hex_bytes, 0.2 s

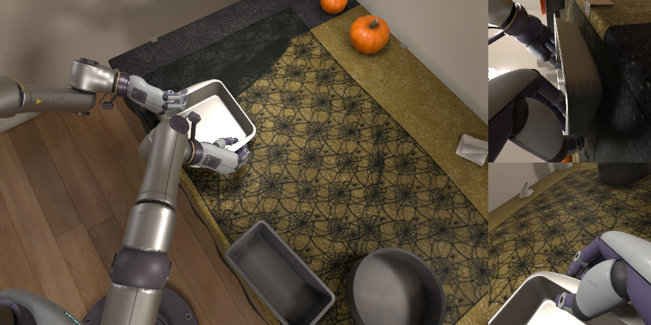R 15 824 400, 37 65 67, 79 16 -59, 5, tips 18 39 137, 24 66 138, 6 55 135, -12 57 134. L -155 819 543, 66 56 49, -67 14 73, 14, tips 17 -34 137, 24 -65 139, 6 -65 138, -12 -58 134. Camera 861, 4 92 39, 100 -4 0

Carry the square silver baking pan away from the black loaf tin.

7FF801805800800800ED37FD7E27FE8018267FC80081B804801822800800800800800800800DAA80680F7FE8017DD7F98007E97FA7FA7DF800
